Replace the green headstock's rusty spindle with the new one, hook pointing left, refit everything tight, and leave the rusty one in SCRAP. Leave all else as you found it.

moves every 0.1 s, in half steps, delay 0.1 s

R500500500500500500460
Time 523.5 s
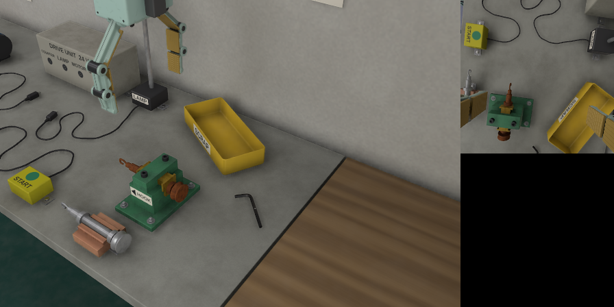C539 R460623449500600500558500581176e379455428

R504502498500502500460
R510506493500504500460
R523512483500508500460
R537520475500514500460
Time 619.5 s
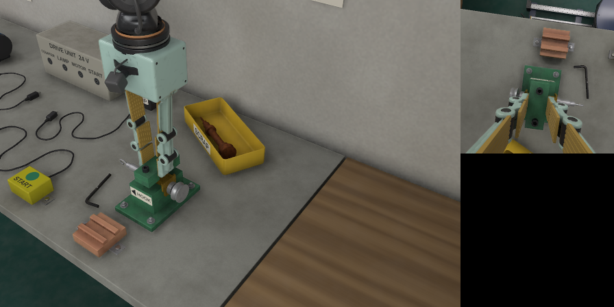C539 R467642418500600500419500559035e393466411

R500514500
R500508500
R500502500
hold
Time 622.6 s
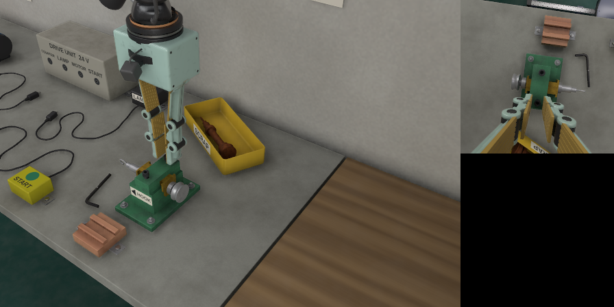C539 R472641425500600500419500559022e394468415

R500500500500500500486
hold
hold
hold
hold
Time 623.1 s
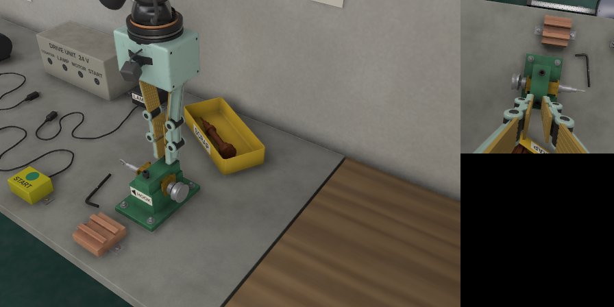C539 R472641425500600500419500559011e394468415

hold
hold
hold
R496498502
R495496504
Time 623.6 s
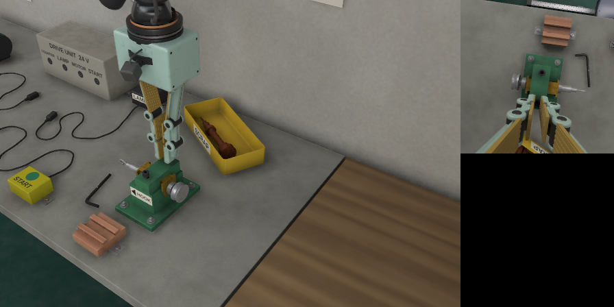C539 R472641425500600500419500559010e394468415

R492496507
R492500507
hold
R500502500
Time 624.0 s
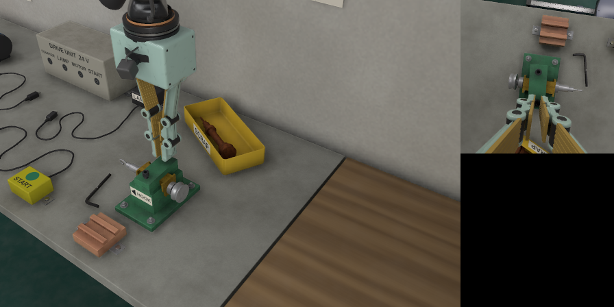C539 R470640426500600500419500559010e393467415

R503506500
R501508498500506500500
R500506500500534500500
R500502500500566500500
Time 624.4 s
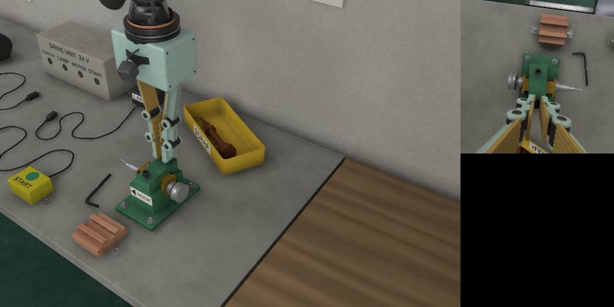C539 R471641426500600500422500562010e394468415

R500502500500582500500
R500502500500586500500
R500502500500586500500
R500502500500580500500
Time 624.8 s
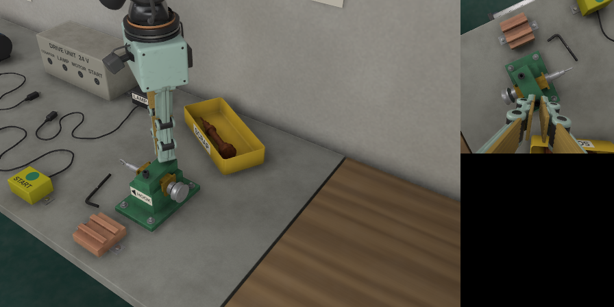C539 R471641426500600500470500595010e394468416

R500502500500550500500
R500502500500518500500
hold
hold
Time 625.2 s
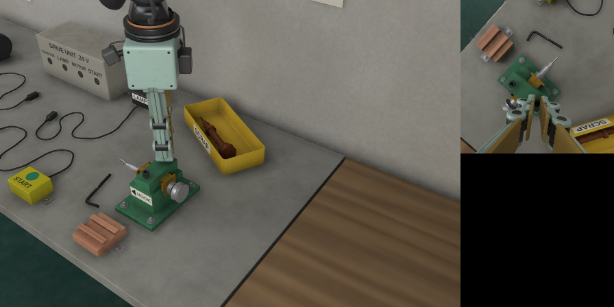C539 R471641426500600500500500600010e394468416

R500502500500498500512
hold
hold
hold
hold
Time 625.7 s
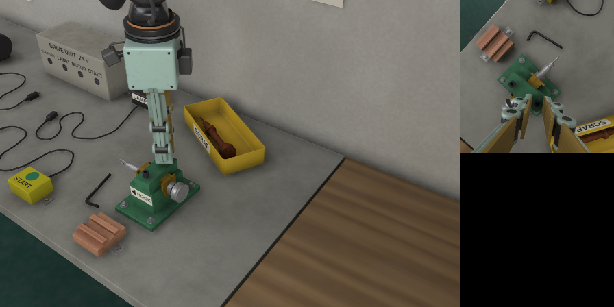C539 R471642426500600500500500600022e394468416

R500500500
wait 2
R500492500
R500482500
R500478500
R498480499
